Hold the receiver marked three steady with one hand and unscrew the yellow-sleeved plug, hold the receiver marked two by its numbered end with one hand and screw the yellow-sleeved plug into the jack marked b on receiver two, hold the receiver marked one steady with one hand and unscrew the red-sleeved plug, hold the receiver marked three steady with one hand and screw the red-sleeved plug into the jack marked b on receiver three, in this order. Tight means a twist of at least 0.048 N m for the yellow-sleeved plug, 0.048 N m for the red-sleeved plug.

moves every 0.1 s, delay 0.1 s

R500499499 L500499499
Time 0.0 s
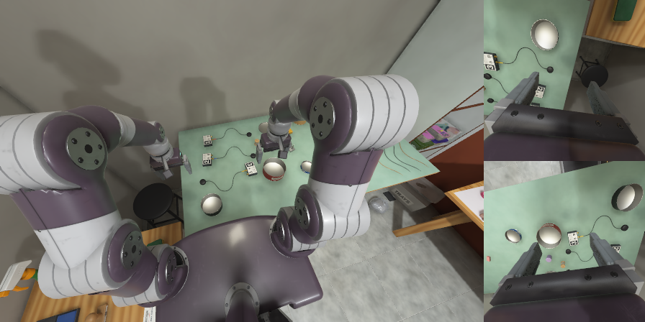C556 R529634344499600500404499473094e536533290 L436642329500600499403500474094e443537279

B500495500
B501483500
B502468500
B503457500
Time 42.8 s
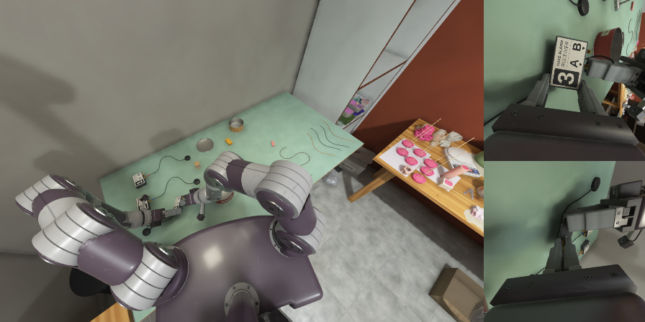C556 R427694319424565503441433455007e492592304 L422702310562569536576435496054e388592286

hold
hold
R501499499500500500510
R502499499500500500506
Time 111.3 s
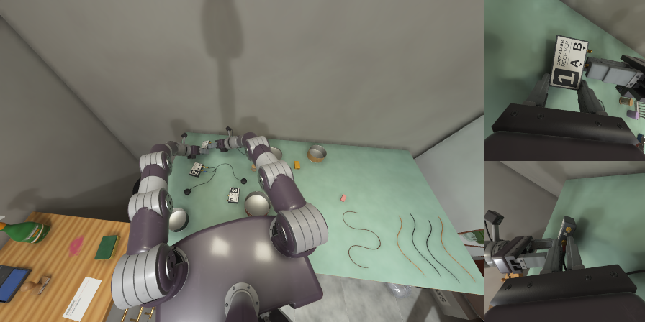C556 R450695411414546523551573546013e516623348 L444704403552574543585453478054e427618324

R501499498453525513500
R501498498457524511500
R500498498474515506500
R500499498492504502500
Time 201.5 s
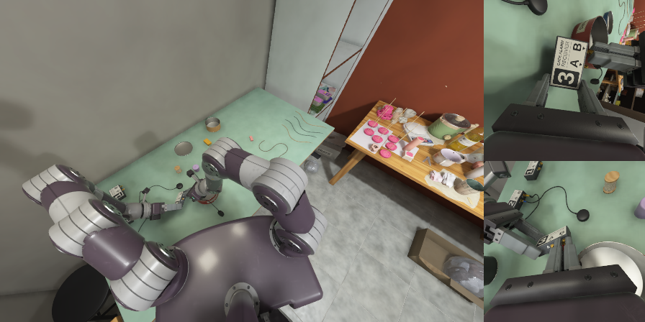C556 R430691330428568512533519593007e489586311 L423699315569566530571431488054e387592293

hold
R502498499
L500499499
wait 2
R503499499502499500500
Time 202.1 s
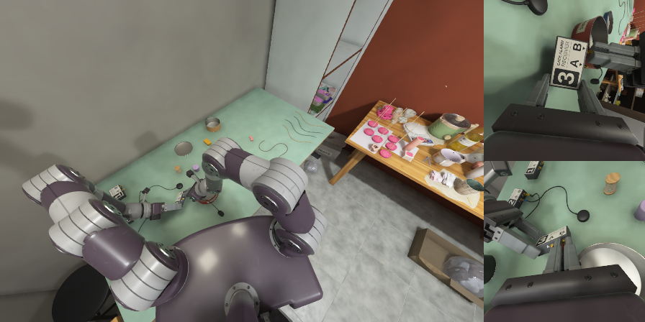C556 R430691330428568512532518593007e489586311 L423699315569566530571431488054e387592293

R504498499505497499500
R503498499509493498500
R502499500511490498500
R502499500509492499500
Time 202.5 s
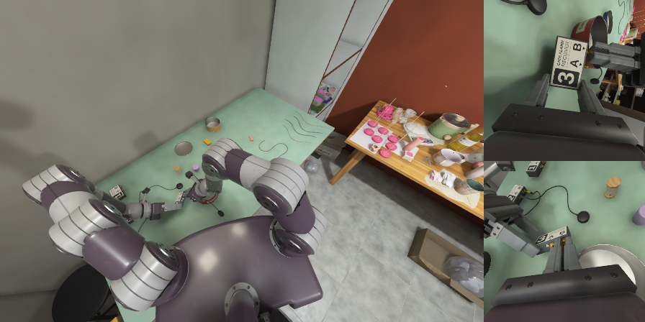C556 R430691330428568513527511596007e490586310 L423699315569566530571431488054e387592293

R502499500505496499500
R502499500504496499500
R502499501506495499500
R503500500507495499500
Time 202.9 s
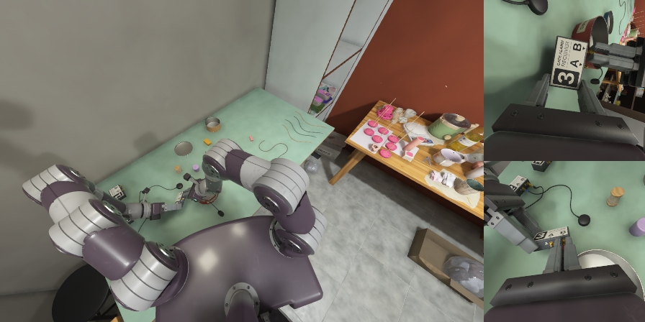C556 R430691330428568513518501598007e490586310 L423699315569566530571431488054e387592293

R503500500506495499500
R502499499506494499500
R502500499506494499500
R501499499506494499500
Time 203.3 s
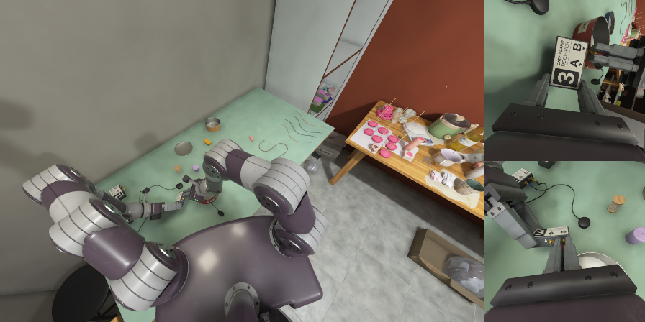C556 R430691330428568513508489599007e490587310 L423699315568567530572431489054e387591293

R501499499506494499500
R501499499506495499500
R501500500504497499500
R501500500491509501500
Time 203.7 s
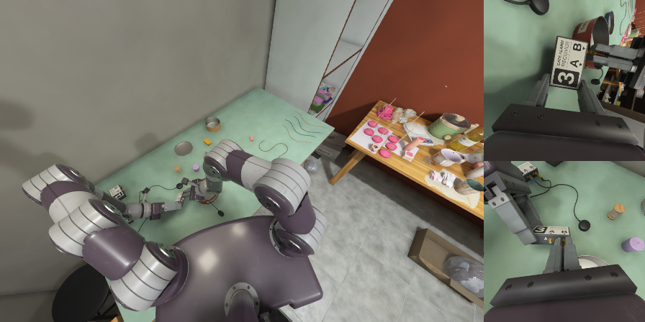C556 R430691330428568513500481598007e491587309 L423699315569566530572431489054e387591293

R501500499477522504500
R501500498471528506500
R501499499470529506500
R501499499470529505500
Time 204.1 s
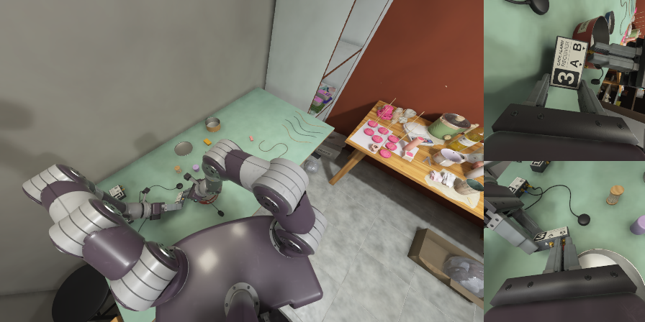C556 R430691330428568513526509596007e489587310 L423699315568567530572431489054e387591293

R501499498472527505500
R503498498483516503500
R504497498494505501500
R504497499
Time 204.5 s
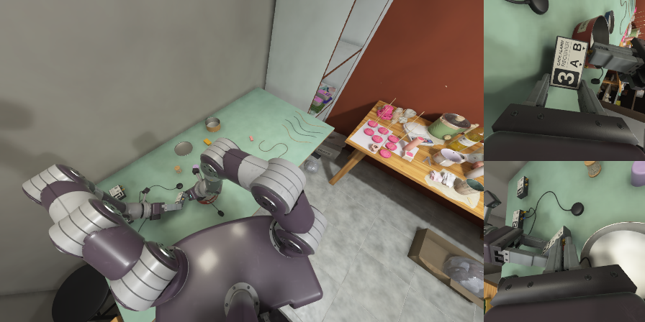C556 R430691329428568513556545570007e489585310 L423699315569566530571431488054e387591293

hold
hold
R502498499
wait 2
R503498499
R503497499502498500500
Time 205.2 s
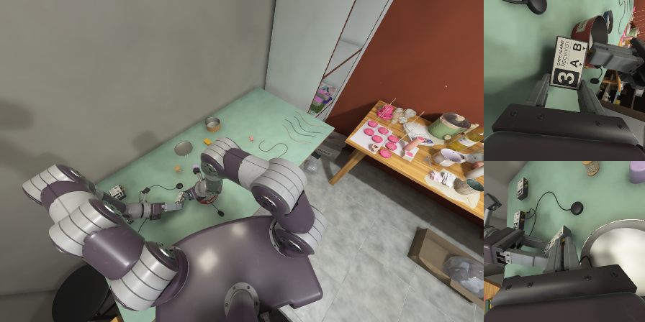C556 R430691329428568513556546569007e489585311 L423699315569566530571431488054e387592293

R503497499509492499500
R503498500516485497500
R503498500519481496500
R503498500519482497500
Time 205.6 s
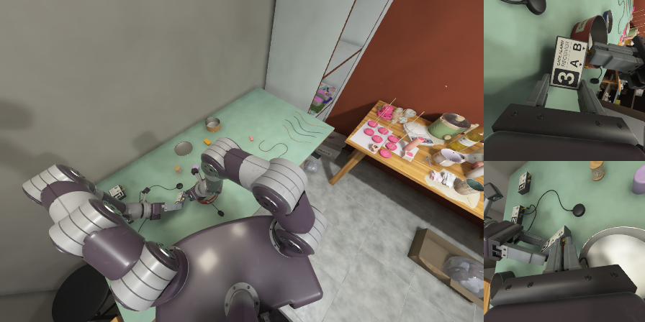C556 R430691329428568513548535580007e489585310 L423699315569566530571431487054e387592293

R503498499512489498500
R503498499
hold
R503498500501499500500
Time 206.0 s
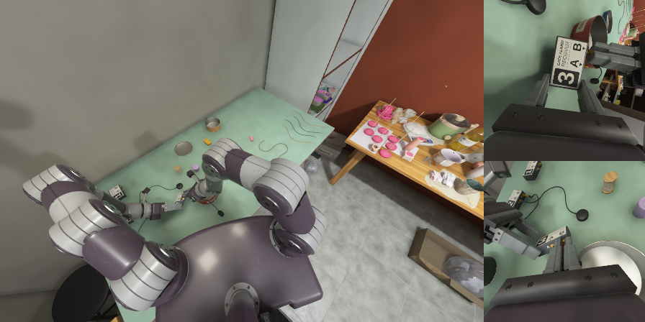C556 R430691329428568513535519592007e490586310 L423699315569566530571431487054e387592293

hold
hold
R503497499504497499500
R503497499507495498500
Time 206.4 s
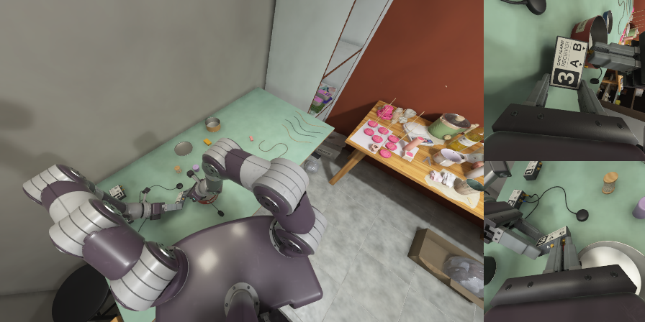C556 R430691330428568513534518592007e490586310 L423699315569566530571431488054e387592293

R503497499510492498500
R502498500512489498500
R502498500509491498500
R502498500505495499500
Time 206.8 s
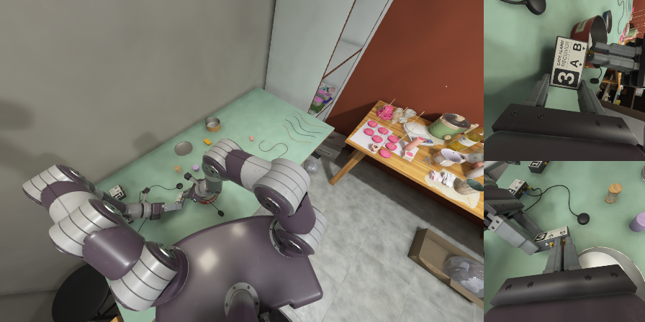C556 R430691330429569514522504597007e490585309 L423699315570565530571431487054e387592293

R502498500505496499500
R502499500506494499500
R503499500507493499500
R502499500507494499500
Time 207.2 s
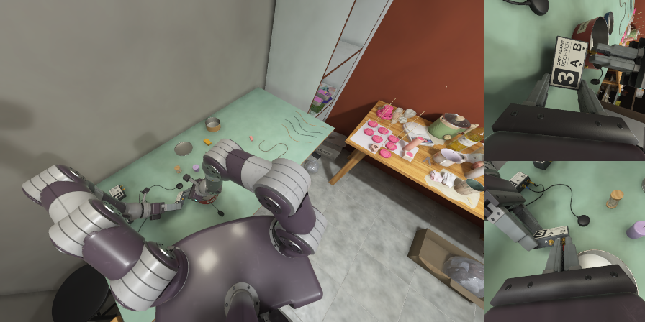C556 R431691330429569513515496599007e490586309 L423699315569566530571431489054e387592293

R501499499506494499500
R500499498506494499500
R500499498507494499500
R500499499507494499500
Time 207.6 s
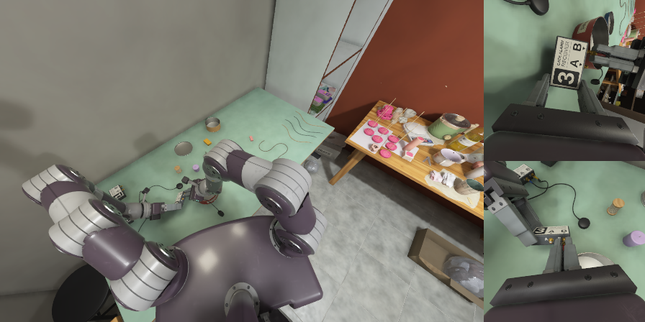C556 R430691330429569514505486599007e491586309 L423699315569566530572431489054e387591293

R501499500506494499500
R501500500
R501500500490509502500
R501499500477522505500
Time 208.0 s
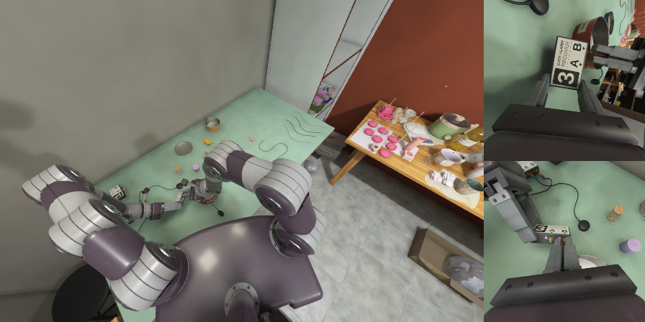C556 R430691330429569514501482598007e491586309 L423699315569566530572431489054e387591293

R501499499472528506500
R501499499471529506500
R501499499470528506500
R501498499472527505500
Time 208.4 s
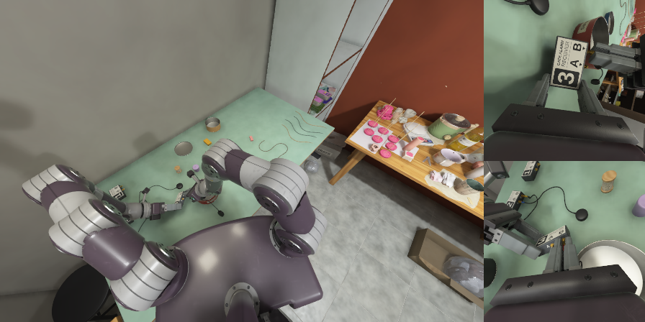C556 R430691330428568514541525588007e489586310 L423699315569566530572431489054e387591293

R503498499483517503500
R504497499
hold
R502498499500500500500
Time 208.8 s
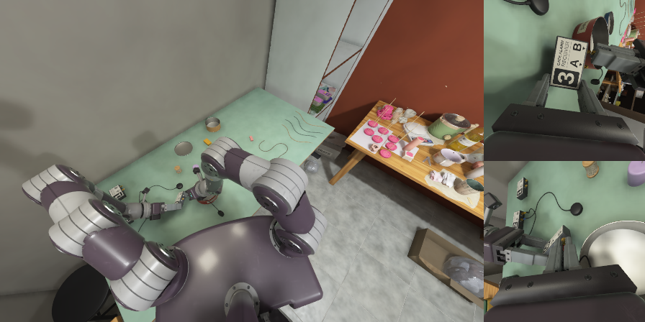C556 R431690330429569514556544570007e489585310 L423699315569566530571431489054e387591293

hold
R501499499
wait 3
R502498499501499500500
R502498499508492499500
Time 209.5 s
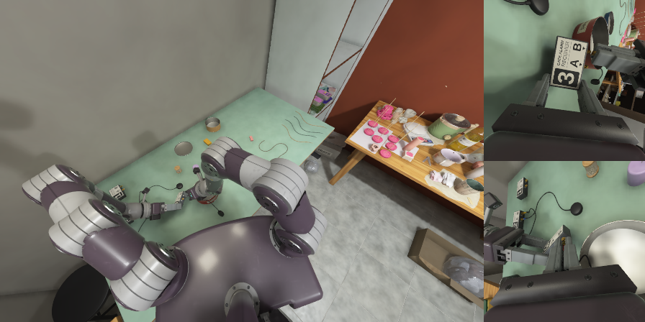C556 R431690329429569514556544570007e489584310 L423699315569566530571431489054e387591293

R502499500516485497500
R502499500519482496500
R501499499518483497500
R501499499510490498500
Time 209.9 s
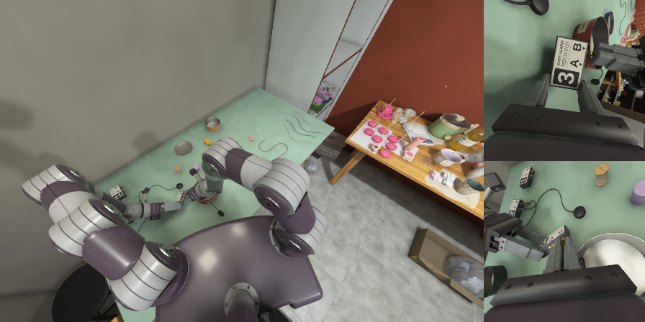C556 R431690330429569514542526587007e490584310 L423699315569566530571431489054e387591293

R501499499503497499500
hold
hold
hold
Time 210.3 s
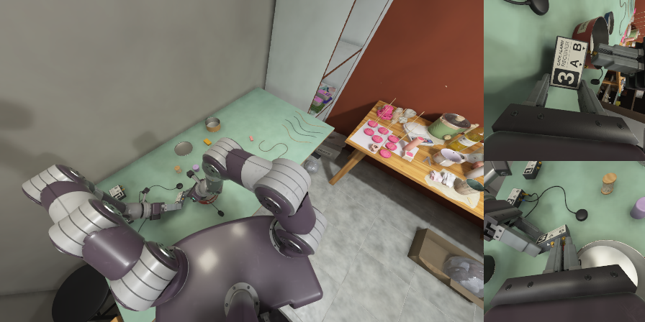C556 R431690329429569514534517592007e490585309 L423699315569566530571431489054e387591293

R502498500504496500500
R503497500508492499500
R503497499510490498500
R503496498511489498500
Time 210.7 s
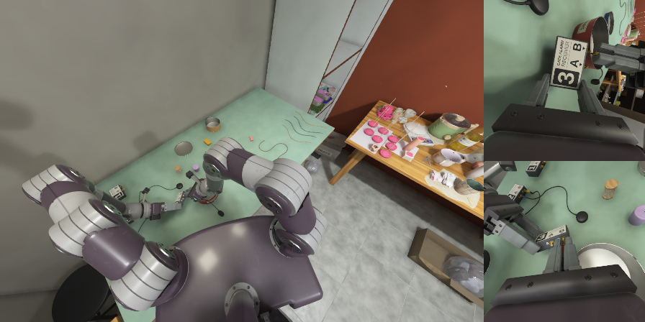C556 R432689330429569514527509596007e491584309 L423699315569566530571431489054e387591293

R501491498509491498500
R500487499506495499500
R499489499
R499492500501499500500
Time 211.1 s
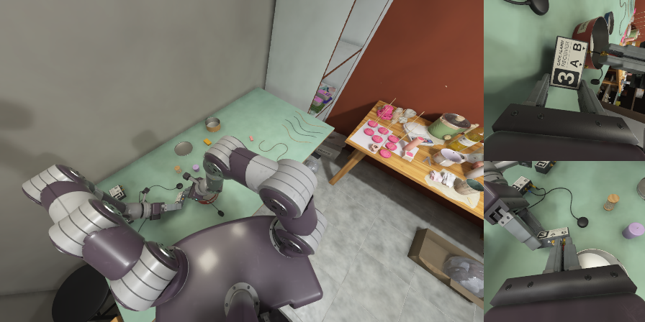C556 R432686329429569514516497599007e492581308 L423699315569566530571431489054e387591293

hold
hold
hold
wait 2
R501503499
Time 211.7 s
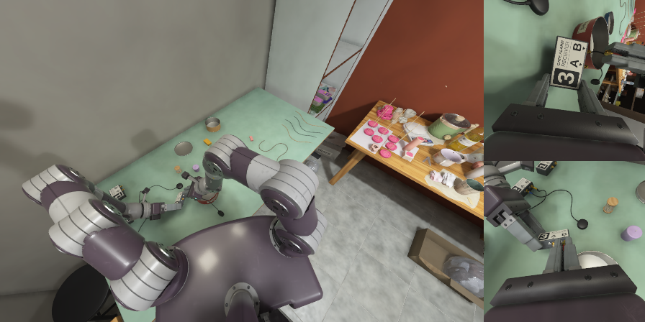C556 R431685329429569514516496599007e492580308 L423699315569566530571431489054e387591293

R501507499499500501500
R502510500498500501500
R502511500
R500509499
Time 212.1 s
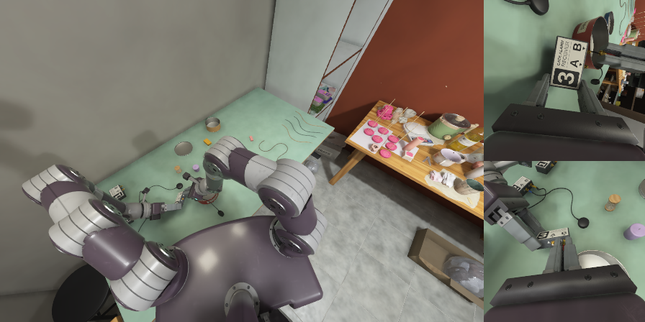C556 R431688330428568513516498599007e492583309 L423699315569566530572431489054e387591293

R499505499
R499502499
hold
R501499500
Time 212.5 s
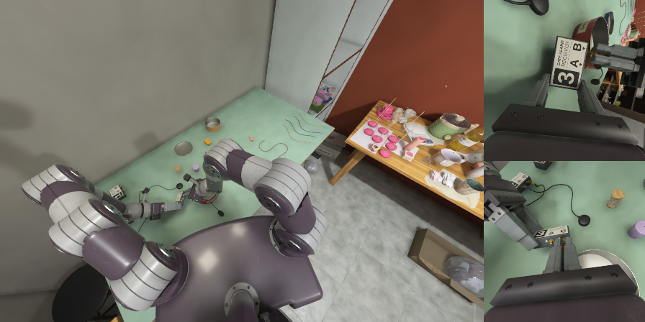C556 R430691330428568513516498599007e491586309 L423699315569566530572431489054e387591293

hold
hold
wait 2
R500500499501498500500
R500501499502496500500
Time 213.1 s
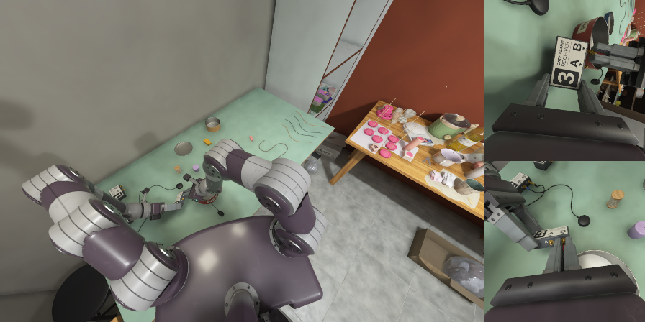C556 R430691330428568513516498599007e491586310 L423699315569566530571431489054e387591293

R501501500504495500500
R501500500505495500500
R501499500504496499500
R500499499503498499500
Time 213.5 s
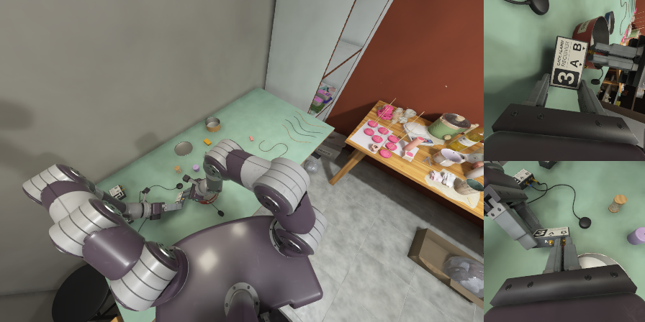C556 R430691330427568511509493599007e491587310 L423699315568567530572431489054e387591293

R500500500503498500500
R501500500503497500500
R502500500503497499500
R502500500503497499500
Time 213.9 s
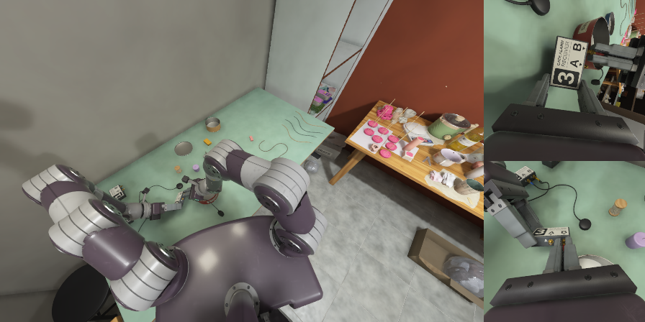C556 R430691330428568511505489599007e491587310 L423699315568567530572431490054e387591293

R502501499504497500500
R501501498504497500500
R500500498504497499500
R500499499503496499500
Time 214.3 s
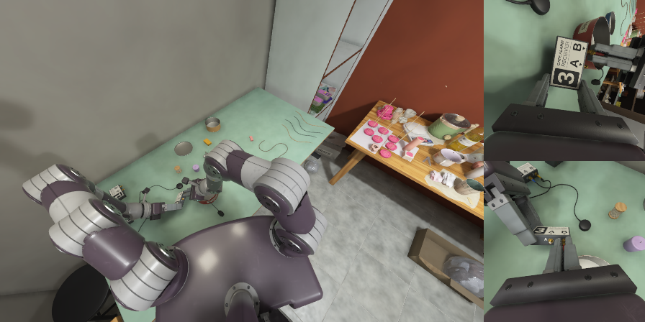C556 R430692330427568512501484599007e491587310 L423700315568567530572431490054e387591293

R500500499503496499500
R500501500501499500500
R501501499489511502500
R501500499476523504500
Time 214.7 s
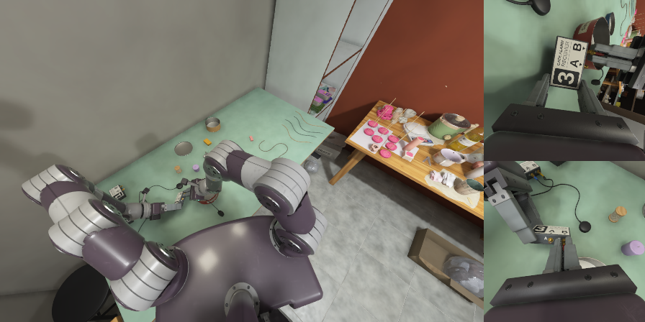C556 R429692330428568511497481598007e491587310 L422700315568567530572431490054e387591293

R500500498471528504500
R499500498469529505500
R500500498469529505500
R500499499471527505500
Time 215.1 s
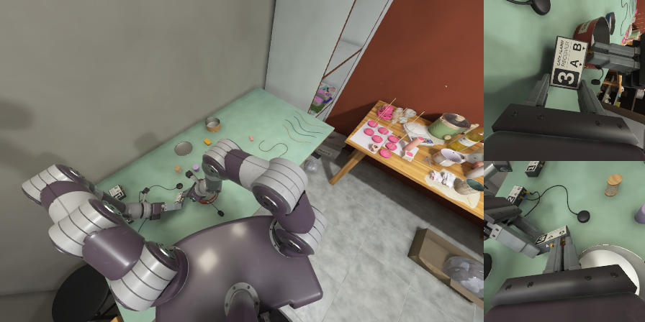C556 R429692330428568512535522591007e489587311 L422700315568567530572431490054e387591293

R502498499482517503500
R503497498
hold
hold
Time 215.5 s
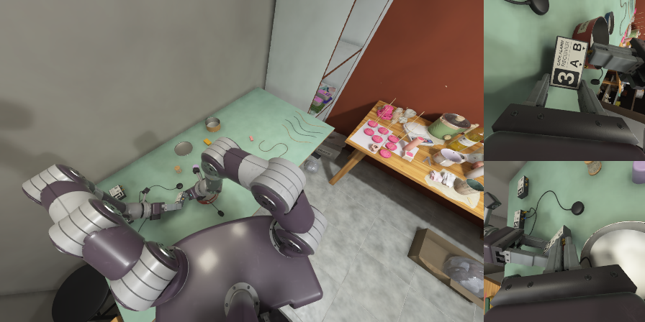C556 R430691329428568512555546570007e489586311 L423699315569566530571431489054e387591293

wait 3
R502498499
R503498499501499500500
R503498499508492499500
R502498499516485498500
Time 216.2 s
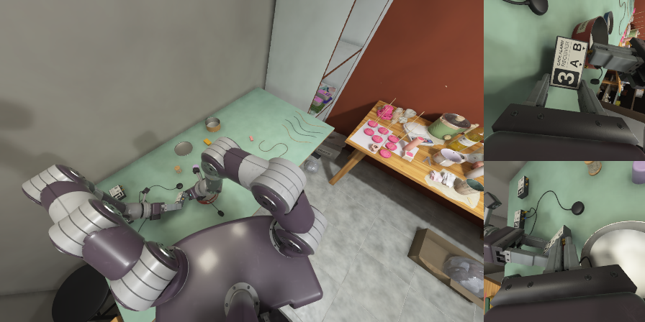C556 R430691329428568512554546570007e489586311 L423699315569566530571431488054e387592293

R502498500519482497500
R502499500518482497500
R502499499511489499500
hold
